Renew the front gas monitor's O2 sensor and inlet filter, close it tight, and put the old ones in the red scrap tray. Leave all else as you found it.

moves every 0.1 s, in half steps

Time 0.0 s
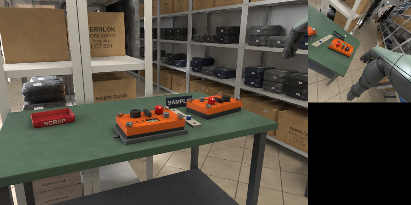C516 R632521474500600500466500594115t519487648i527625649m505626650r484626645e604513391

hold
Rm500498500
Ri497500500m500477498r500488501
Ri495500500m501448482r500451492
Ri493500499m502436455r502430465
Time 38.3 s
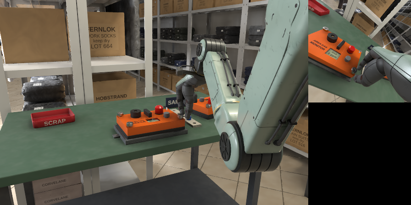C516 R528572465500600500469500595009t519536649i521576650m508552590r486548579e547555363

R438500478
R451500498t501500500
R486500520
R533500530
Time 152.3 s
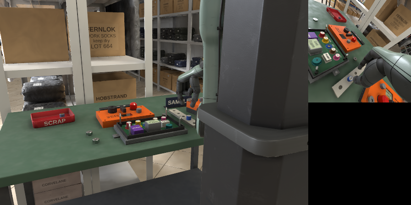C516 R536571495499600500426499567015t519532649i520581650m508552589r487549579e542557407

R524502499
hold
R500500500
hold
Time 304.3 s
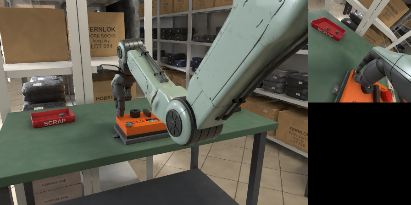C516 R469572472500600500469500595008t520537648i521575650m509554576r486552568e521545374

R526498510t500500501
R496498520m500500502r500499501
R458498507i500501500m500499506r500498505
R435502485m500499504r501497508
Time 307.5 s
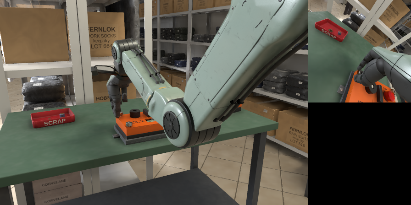C516 R466572470500600500469500595008t520537649i521577651m508553590r487549579e520545373

R545500528t499499500
R506502528
R460500508
R436500483
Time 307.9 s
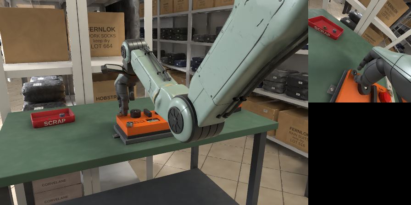C516 R469572474500600499469500595011t516534649i521576650m508553590r487549579e521543376

R453498471
R492498471t506506500
R540502492t502503500
R564500517t500501500
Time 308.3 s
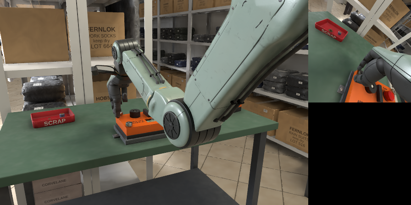C516 R467572470500600500469500595009t520537649i521577651m508553590r487549579e520545373

R545500528
R504500527
R458500507
R436500483
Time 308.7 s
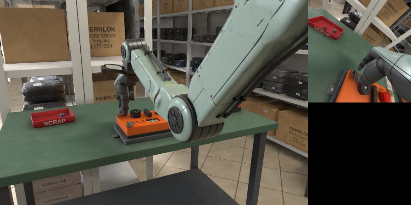C516 R469572474500600499469500595010t515535649i521576650m508553590r487549579e521543376

R455498472
R493500474t506506499
R538502491
R563500514t500501500
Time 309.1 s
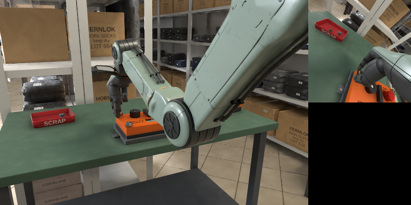C516 R466572470500600500469500595009t520537649i521577651m508553590r487549579e520545373

R545500528t499500500
R506500528
R460498508
R436502483
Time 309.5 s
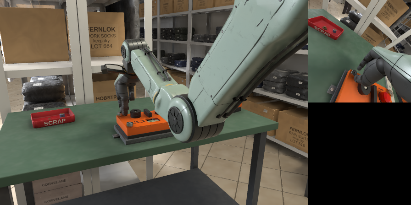C516 R469572474500600499469500595010t515535649i521576650m508553590r487549579e521543376

R453500471t504502500
R492498471t507506500
R538500491t502502500
R562500516
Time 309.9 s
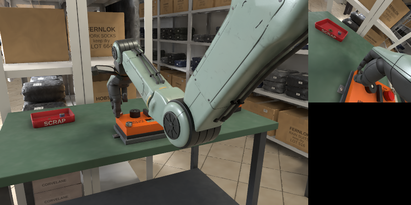C516 R466572470500600500469500595009t520537649i521577651m508553590r487549579e520545373

R545502528
R506500528
R460498508
R436500483
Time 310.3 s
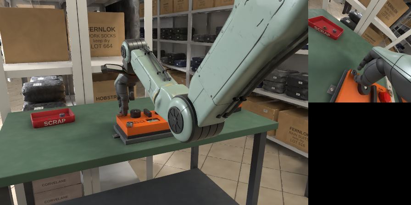C516 R469572474500600499469500595010t516535649i521576650m508553590r487549579e521543376

R453500471
R491500473t505506499
R540502492
R564500517t500500499
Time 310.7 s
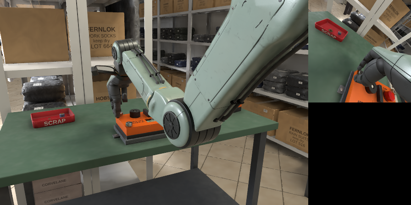C516 R467572470500600500469500595009t520537649i521577651m508553590r487549579e520545373

R545500528t499499500
R505500526
R458500507
R436500483
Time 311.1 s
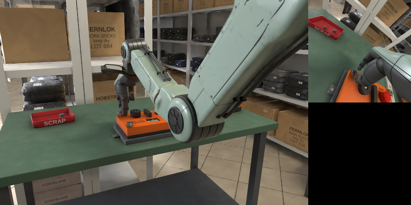C516 R469572474500600499469500595011t515534649i521576650m508553590r487549579e521543376

R455498472t504503500
R493500474t506506499
R540502492t502502500
R563498514
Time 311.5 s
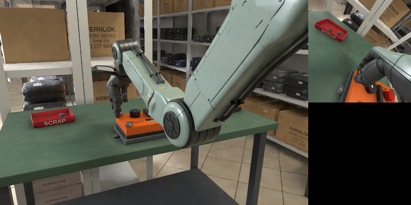C516 R467572470500600500469500595009t520537649i521577651m508553590r487549579e521545373

R545500528t499500500
R512500530
R495500519
hold
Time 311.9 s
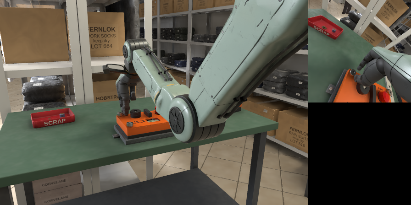C516 R472572475500600500469500595008t519537649i521576650m508553590r487549579e522544376

hold
hold
R466498489t501500500
R436500477
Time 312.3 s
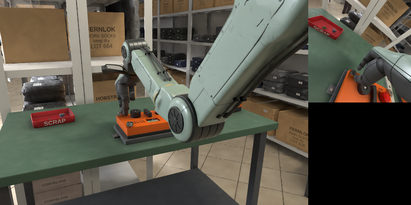C516 R470572474500600500469500595010t516535649i521576650m508553590r487549579e521543376

R452500470
R489500472t505506500
R538502491t501502500
R566500517
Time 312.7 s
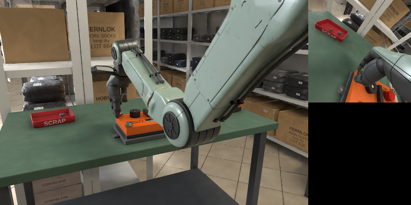C516 R466572470500600500469500595009t520537649i521577651m508553590r487549579e520545372

R547500529
R504500527
R458500507
R436500483
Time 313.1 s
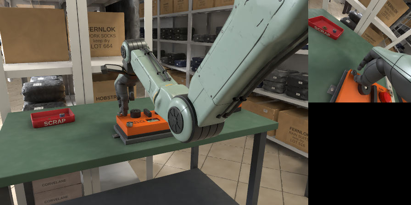C516 R469572474500600499469500595010t516535649i521576650m508553590r487549579e521543376

R454498469
R491500473t505506499
R539502494
R564500517
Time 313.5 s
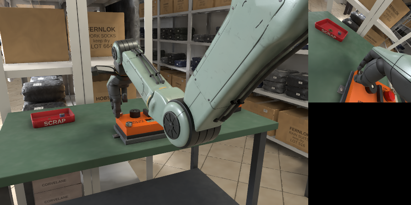C516 R467572470500600500469500595009t520537649i521577651m508553590r487549579e520545373

R545500528t499500500
R505500526
R458500507
R436502483
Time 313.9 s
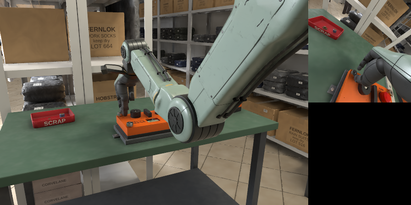C516 R469572474500600499469500595010t515535649i521576650m508553590r487549579e521543376

R455498472t505501500
R491498473t507506500
R538502491t502502500
R564500517
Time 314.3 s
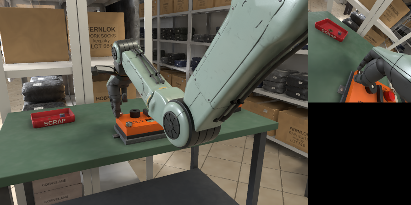C516 R466572470500600500469500595009t520537649i521577651m508553590r487549579e520545372

R547500529
R507500526
R458500507
R436502483
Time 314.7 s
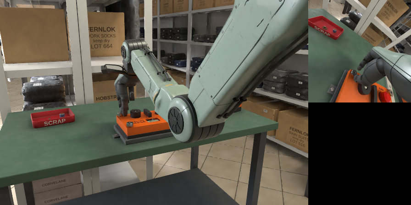C516 R469572474500600499469500595010t516535649i521576650m508553590r487549579e521543376

R453500471
R491498473t506506499
R539500494
R564500517
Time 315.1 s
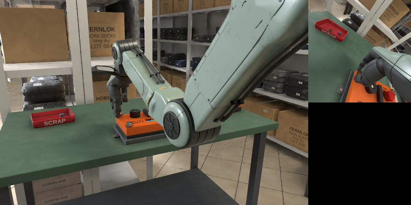C516 R467572470500600500469500595009t520537649i521577651m508553590r487549579e521545373

R545502528t499500500
R505500526
R459498505
R435500485
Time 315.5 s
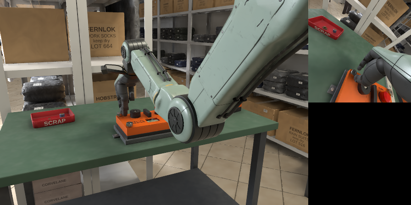C516 R469572474500600500469500595009t515536648i521576650m508553590r487549579e521543375

R448500484t505501500
Rt513506500
Rt508506500
Rt501501500
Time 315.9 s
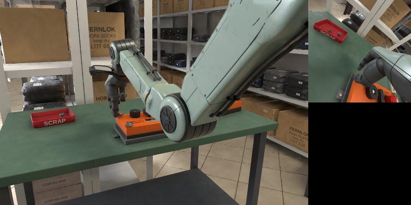C516 R462572472500600500469500595008t521537649i521576650m508553590r487549579e518543375

hold
Rt498499500
hold
R500498500
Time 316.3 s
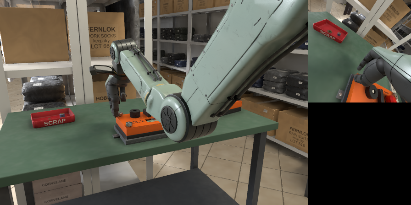C516 R463572472500600500469500595008t520537649i521576650m508553590r487549579e518543375

Rt499500500
hold
hold
hold
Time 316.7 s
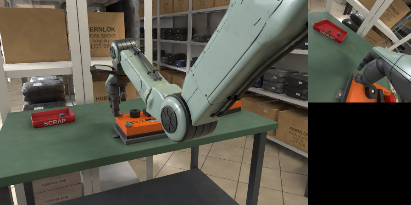C516 R463572472500600500469500595008t519537649i521576650m508553590r487549579e518543375

R500480500
R500462500
R500470500
hold
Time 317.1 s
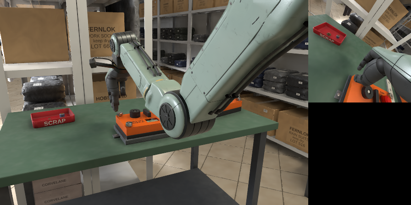C516 R463566472500600500469500595008t519537649i521576650m508553590r487549579e517542376

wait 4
R500500500
hold
hold
Rt500498500i500503500
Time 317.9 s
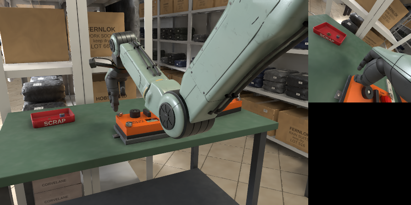C516 R463567472500600500469500595008t519537649i521576650m508553590r487549579e517541376

Rt500488502i500515502m499501513
Rt500471503i504532503m498512537
Rt500460500i508540499m498546554
Rt500463496i506532496m501570543
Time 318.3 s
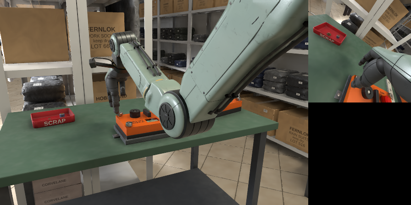C516 R463566472500600500469500595058t519510652i524608653m506566629r487549579e517541376

Ri507517496m502552520
Ri504510497m502530503
Rm501511500
hold
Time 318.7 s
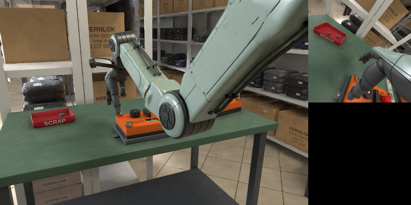C516 R463566472500600500469500595115t519487647i530621650m508624650r487549579e517541376

R500500500500496500500t500507502i500500499m500496500
R504500500500484500500t500511502i500497500m500491500
R510498497500472500500t500513501i500495499m500488500
R514496497500460500500t500511500i501495498m500489500
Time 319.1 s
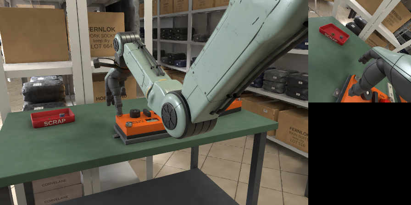C516 R464566472500600500458500591099t519498649i530615652m508617650r487549579e519542377

R516496498500454500500t500509500m500489500
R517496500500452500500t500509500i500495499m500489500
R515500500499454502500t500510500i500493500m500489500
R512514498499462502500t500510500i500491500m500489500
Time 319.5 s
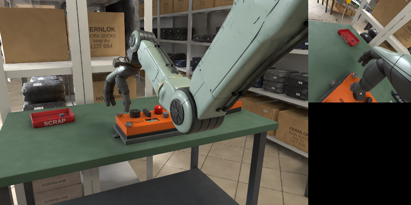C516 R467566472500600500428500570076t519510649i531608650m508602650r487549579e524541381

R509524499500474500500t500509500i500490500m500490500
R504524500498488499500t500509500i500489500m500490500
R502518501t500509500i500489500m500489500
R500512500500500500500t500508500i500489500m500489500
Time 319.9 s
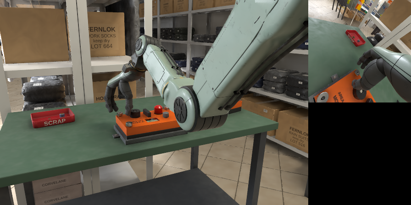C516 R468571472500600500420500560052t519521649i531594650m508589650r487549579e526540382

R501510498t500502500i500495500m500495500
Rt500503500i500495500m500495500
Rt500504500i500495500m500495500
Rt500505500i500495500m500495500
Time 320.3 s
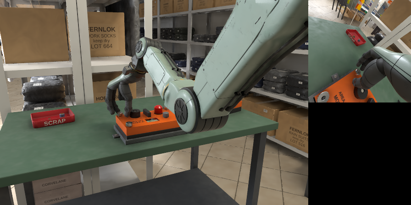C516 R468572471500600500420500560038t519526649i531586650m508581650r487549579e526541381

Rt500505500i500495500m500494500
Rt500506500i500495500m500495500
R500500500t500506500i500495500m500494500
Rt500506500i500495500m500494500
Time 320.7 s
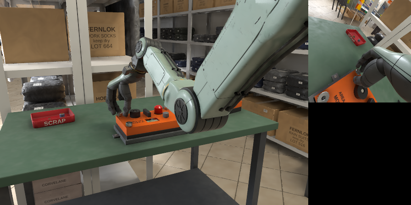C516 R468572471500600500420500560025t519533649i531580650m508574650r487549579e526541381

Rt500506500i500495500m500494500
Rt500506500i500495500m500500499
Rt500506500i500494500
Rt500506500i500494500
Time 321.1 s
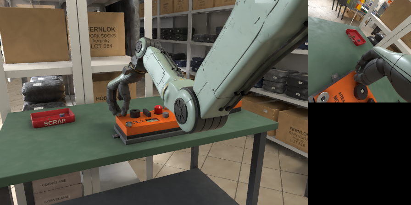C516 R468572471500600500420500560015t519539649i531574650m508573650r487549579e526541381

Rt500505498i499497499m500496499
Rt501514495i498494497m500491497r500500497
Rt503523491i498489495m499487495
R500500500t503524491i498488496m499487495r500500496
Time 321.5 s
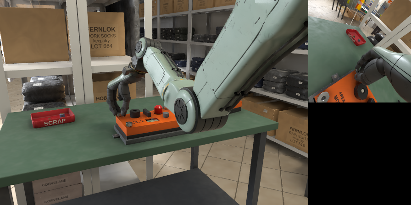C516 R468572471500600500420500560011t519542648i531573650m508571650r487549577e526541381

Rt502516495i499492498m500492497r500500497
Rt502518493i498491497m500491496r500500497
Rt503521492i498490496m500489495r500500497
Rt502519494i498491497m499490496r500500497
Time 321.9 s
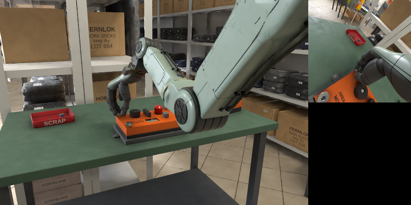C516 R468572471500600500420500560010t519542648i531572649m508570650r487549573e526541381

Rt502516495i499493498m500492497r500501497
R500500500500506500500t503519494i499492497m499491496r500501497
R500500500500534500500t503521492i498490496m500489495r500501497
R498500499500560500500t502516494i498493497m500492496
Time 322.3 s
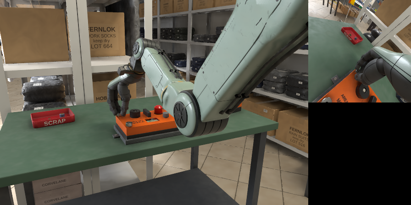C516 R468572471500600500432500573010t518542648i531572649m508571650r487550569e525542379

R498498499500570500500t503518494i498493498m500491496r500501498
R498500499500570500500t505518494r499502499
R500500500501570498500t507520494i498492498m499488495
R498500499501556498500t509523492i498491497m499486494
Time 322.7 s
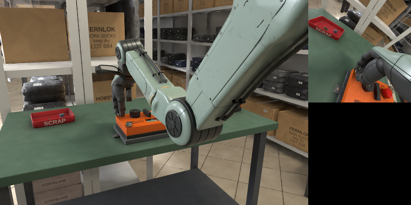C516 R468572471500600499478500597009t514543648i531572650m508569649r486552568e520545373

R496498499502526501500t510523492i498488496m499489495
hold
Rt512523492
hold
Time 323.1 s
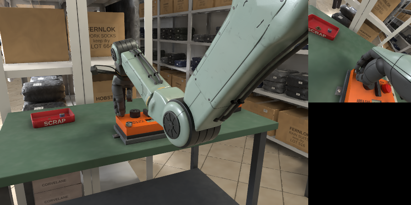C516 R468572471499600500484500599008t514543648i531572650m508569649r486552568e519545373

Rt507512497i498494498m500495498
Rt499500500i499500500m500501500
Rt500499500i500501500
Rm500501500
R498500499t501500500i500501500
Rt501499500i500501500m500501500
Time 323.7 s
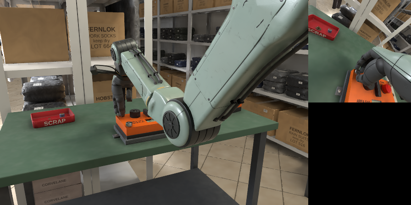C516 R468572471499600500484500599013t513540648i531574650m508571650r486552568e519545373

Rt502495500i500505500m500505500r500500501
Rt505491500i500507500m500510500r500498505
Rt505493500m500510500r500499506
Ri499502500m500505500r500499506
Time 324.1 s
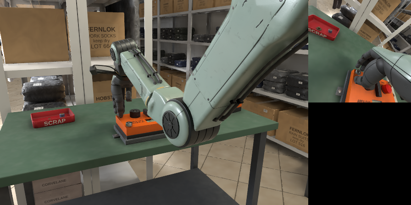C516 R468572471499600500484500599029t518533648i531580650m508581650r486551573e519545373

Rt502500501m501500500r501499506
Rm500498500r501498505
R501488498r501498504
R501470496500498500500t501500500r500499502
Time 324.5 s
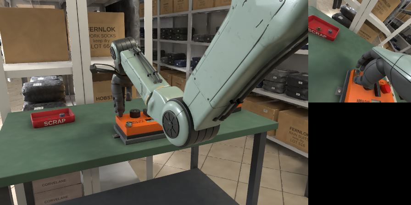C516 R468570471499600500484500599028t519533649i531580650m508580650r487548579e519544373

R507464483500484500500
R518480460498460499500
R527496442498446499500
R531502437500442500500
